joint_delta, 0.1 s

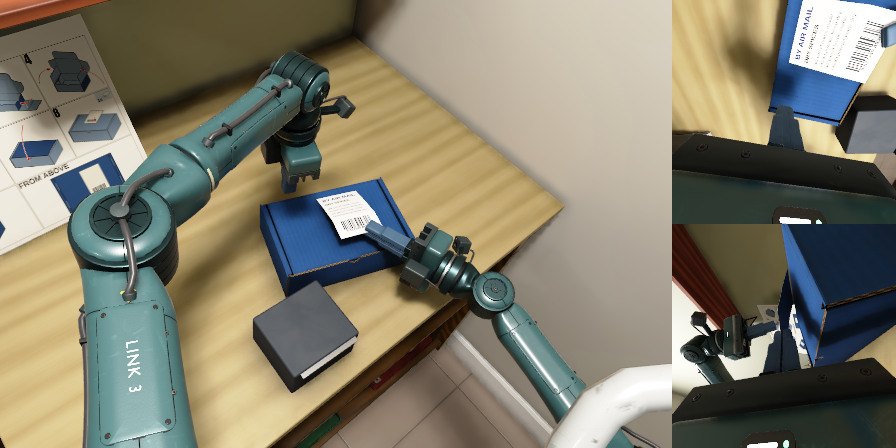R joints 36 9 -44 72 106 -27 17, 582 99 107, 45 89 -4, -6 -2 -100, 0. L joints 93 28 -96 55 93 -87 -36, 616 247 146, 3 2 -100, -89 -46 -4, 0. Torso joints 376. Base. Camera 101 190 758, 59 -4 -80, 11 -99 13

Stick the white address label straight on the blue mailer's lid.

R490491511487508491474502 L476390510384489508495504 B500500500
